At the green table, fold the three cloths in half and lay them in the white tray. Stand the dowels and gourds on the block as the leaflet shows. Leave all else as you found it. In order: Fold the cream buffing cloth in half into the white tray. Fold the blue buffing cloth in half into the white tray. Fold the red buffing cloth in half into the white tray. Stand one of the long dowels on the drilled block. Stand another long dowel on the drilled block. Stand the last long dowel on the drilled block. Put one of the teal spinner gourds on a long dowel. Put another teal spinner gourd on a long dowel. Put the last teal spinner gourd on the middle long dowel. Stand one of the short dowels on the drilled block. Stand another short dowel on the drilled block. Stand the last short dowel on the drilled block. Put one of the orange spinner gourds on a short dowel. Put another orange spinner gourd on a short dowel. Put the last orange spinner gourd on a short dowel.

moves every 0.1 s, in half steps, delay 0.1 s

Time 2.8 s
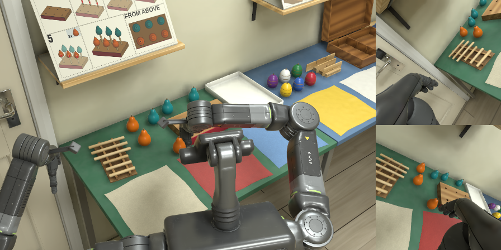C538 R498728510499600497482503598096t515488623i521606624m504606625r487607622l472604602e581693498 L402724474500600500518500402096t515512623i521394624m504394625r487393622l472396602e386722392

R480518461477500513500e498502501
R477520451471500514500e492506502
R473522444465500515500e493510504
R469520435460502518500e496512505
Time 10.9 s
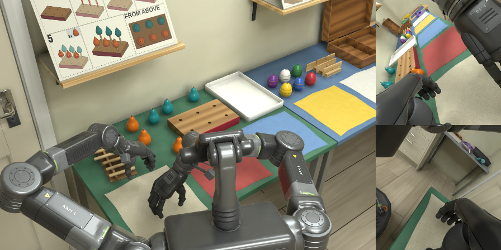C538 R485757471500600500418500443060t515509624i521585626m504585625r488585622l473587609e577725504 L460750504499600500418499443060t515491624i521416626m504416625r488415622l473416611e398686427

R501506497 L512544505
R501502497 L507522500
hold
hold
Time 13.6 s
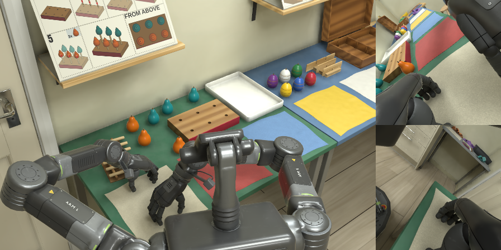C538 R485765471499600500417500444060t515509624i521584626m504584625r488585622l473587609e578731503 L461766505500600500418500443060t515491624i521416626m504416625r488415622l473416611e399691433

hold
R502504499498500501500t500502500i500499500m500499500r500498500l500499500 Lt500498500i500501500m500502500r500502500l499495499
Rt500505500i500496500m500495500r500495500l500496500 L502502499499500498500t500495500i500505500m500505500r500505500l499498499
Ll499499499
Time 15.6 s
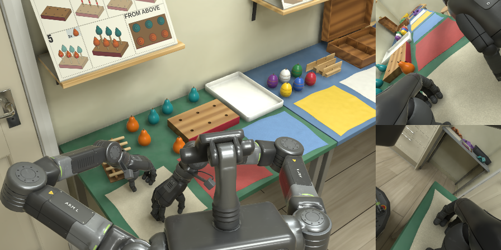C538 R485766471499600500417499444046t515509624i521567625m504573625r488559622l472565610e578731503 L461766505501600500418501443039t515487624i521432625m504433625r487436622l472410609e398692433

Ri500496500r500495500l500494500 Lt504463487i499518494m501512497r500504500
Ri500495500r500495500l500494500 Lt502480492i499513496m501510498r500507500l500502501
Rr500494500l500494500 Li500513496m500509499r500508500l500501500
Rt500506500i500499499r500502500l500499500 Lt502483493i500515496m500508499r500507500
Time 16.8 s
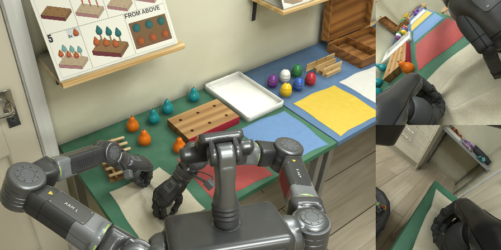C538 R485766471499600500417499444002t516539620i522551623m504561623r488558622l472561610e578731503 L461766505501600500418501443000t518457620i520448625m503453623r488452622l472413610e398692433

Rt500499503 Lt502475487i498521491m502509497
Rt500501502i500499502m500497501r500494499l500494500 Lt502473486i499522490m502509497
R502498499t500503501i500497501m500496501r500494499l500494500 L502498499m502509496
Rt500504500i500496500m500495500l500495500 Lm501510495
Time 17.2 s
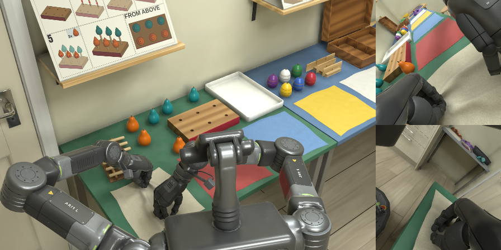C538 R485765471499600500417499444003t515538624i521552626m504559625r487551622l472553610e578731503 L461765505501600500418501443000t519457621i521450625m506455624r488453622l472413610e398692433

Rt500505500i500495499m500494500r500497500 Lt501473485i497522489
Rt500507500m500494500 Li497523489m500508495
Rm500494500 Lt502473485
Rt500508499m500494500
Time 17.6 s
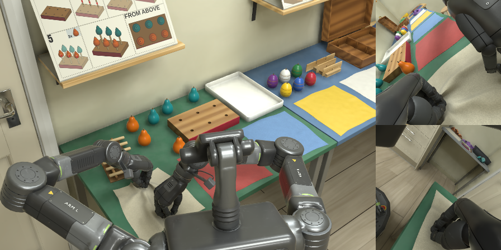C538 R485765471499600500417499444000t515540626i521550626m504553626r487547622l472549610e578731503 L461765505501600500418501443000t518456621i522449626m504458623r488453622l472413610e398692433

Rt501512496i499494498m500497498 Li496524488m501506496
Rt503529488i498485493m501493496 Lt502472484
Rt505542479i497477489m501490494
Rt506542477i496476488m501489495
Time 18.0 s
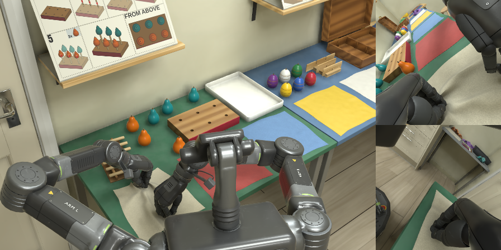C538 R485765471499600500417499444000t515544625i524549625m504549625r487547622l472549610e578731503 L461765505501600500418501443000t518456621i522449626m505457624r488453622l472413610e398692433

Ri494480489m501489494
Rt507534480i495479489
Rt507534480
hold
Ri496479489
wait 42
R502496499 L502498499
R502494499 L502494499
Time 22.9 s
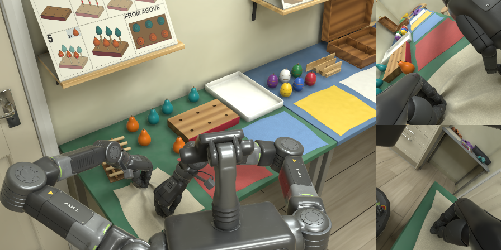C538 R485766471499600500417499444000t513552623i522547625m502549625r487547622l472549610e578731503 L461765505501600500418501443000t518456621i522449626m505457624r488453622l472413610e398692433

R502490499 L502490499
R502486499 L502486499
R502484499 L502484499
R502486499t502493502i500503501m501502501r500504500l500501500 L502484499501500502500
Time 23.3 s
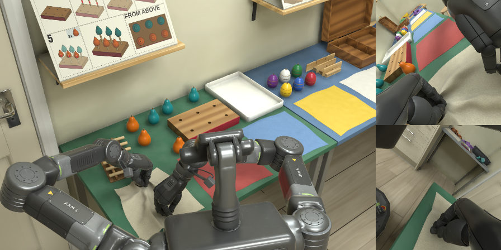C538 R485764471499600500417499444000t513552623i522547625m502549625r487547622l472549610e578730503 L461764505501600500418501443000t517455621i522449626m505458623r488453622l472413610e398691432

R501488497502498499500t501491501i500504501l500504500 L502484499
R501488497i501503501 L503486498
R502488499t500494500 L502488499
Rt500498499i501500500m500500499 L502492499
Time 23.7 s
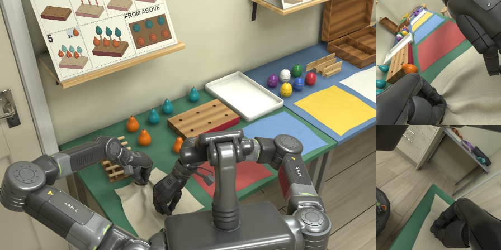C538 R485761471499600500418500443000t513548622i522549625m503550626r487551621l472553610e577729503 L461761505500600500418501443000t517455621i522449626m505458623r488453622l472413610e398690432

R502494499t500497500i501501500m500501500
R502496499t499498499
Rt499498500i501502501
Rm499501501
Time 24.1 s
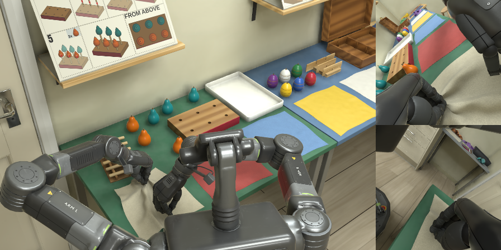C538 R485761471499600500418500443000t513548621i523548625m503550625r487551622l472553610e577728503 L461761505500600500418500443000t517455621i522449626m505458623r488453622l472413610e398690431

Ri501502501
Rt498498500
Rt498493501i501506502m499505502r500504501l499503501
Rt498474504i503522504m499522505r499520504l497515502
Rt497453503i503542502m497542503r499539502l498535500
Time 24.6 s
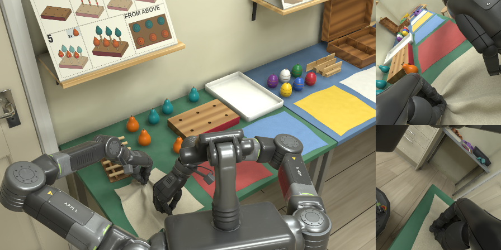C538 R485761471499600500418500443000t513547621i524550626m502551626r487552622l472554610e577728503 L461761505500600500418501443000t517455621i522449626m505458623r488453622l472413610e398690431

Rt500453501i500544499m499544500r499540499l501541495
Rt502468498i500532497m502528497r501525498
Ri498520496m503513496r501513497l503514495
Rt502496499i497510497r501507498l501505498
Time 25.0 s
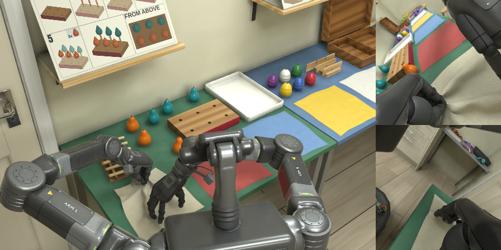C538 R485761471499600500418500443082t511498624i525592628m501596628r486593623l471595607e577728503 L461761505500600500418501443000t517455621i522449626m505458623r488453622l472413610e398690431

R503500498t501499500
Rt501500501
Ri499504499m501500500
R502498499
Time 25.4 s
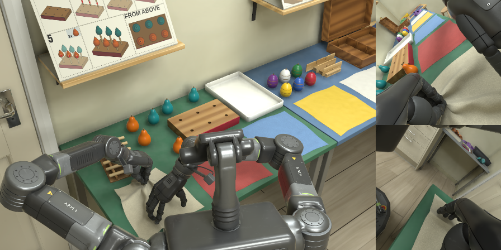C538 R485761471499600500418500443091t513493623i522598627m503600626r487600621l472599605e577728503 L461761505500600500418501443000t517455621i522449626m505458623r488453622l472413610e398690431

hold
R502500499t501501500i499499499
hold
hold
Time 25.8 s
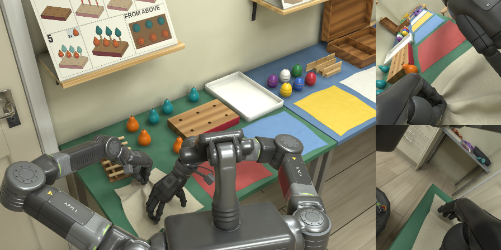C538 R485761471499600500418500443092t514494624i522601626m504600626r487600621l472599605e577729503 L461761505500600500418501443000t517455621i522449626m505458623r488453622l472413610e398690431

R502498499498500501500
hold
hold
R502500499
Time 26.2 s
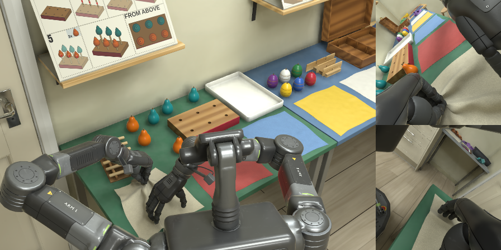C538 R485761471499600500418499443090t515495624i521599625m504600626r487600621l472599605e577729503 L461761505500600500418501443000t517455621i522449626m505458623r488453622l472413610e398690431

hold
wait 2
R503498498
R503500498
hold
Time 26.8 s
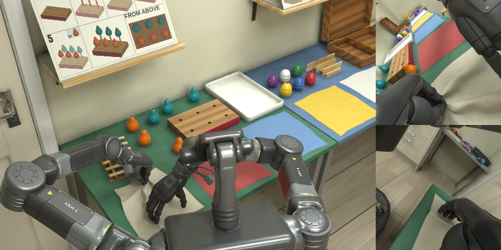C538 R485762471499600500418499443090t515495624i521599625m504600626r487600621l472599605e577729503 L461761505500600500418501443000t517455621i522449626m505458623r488453622l472413610e398690431

hold
hold
R502498499
hold
R502500499
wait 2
R502498499498502501500
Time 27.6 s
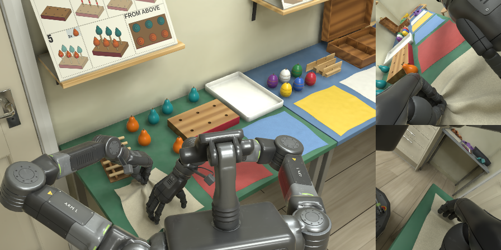C538 R485762471499600499418499443090t515495624i521599625m504600626r487600621l472599605e578730503 L461761505500600500418501443000t517455621i522449626m505458623r488453622l472413610e398690431

hold
R503498498500500500500
hold
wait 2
R502500499
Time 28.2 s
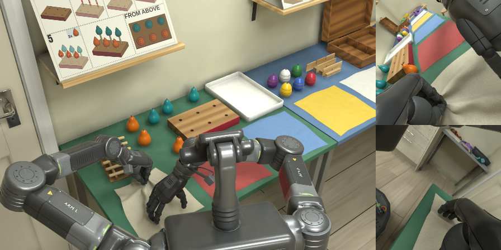C538 R485762471499600499418499443090t515495624i521599625m504600626r487600621l472599605e578730503 L461761505500600500418501443000t517455621i522449626m505458623r488453622l472413610e398690431

R502504499
R502506499
R501508497
R501508497
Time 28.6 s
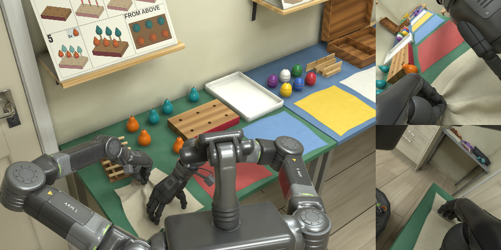C538 R485763471499600499418499443090t515495624i521599625m504600626r487600621l472599605e578730503 L461761505500600500418501443000t517455621i522449626m505458623r488453622l472413610e398690431

R501508497
R502508499
R502508499
R502506499
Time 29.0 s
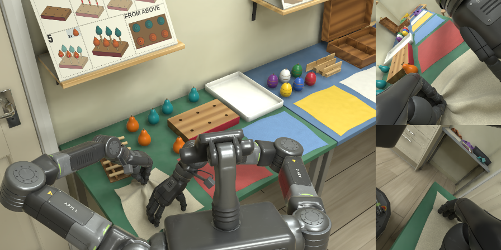C538 R485765471499600499418499443090t515495624i521599625m504600626r487600621l472599605e578732503 L461761505500600500418501443000t517455621i522449626m505458623r488453622l472413610e398690431

R502506499m500499500
Rt500500501
hold
hold
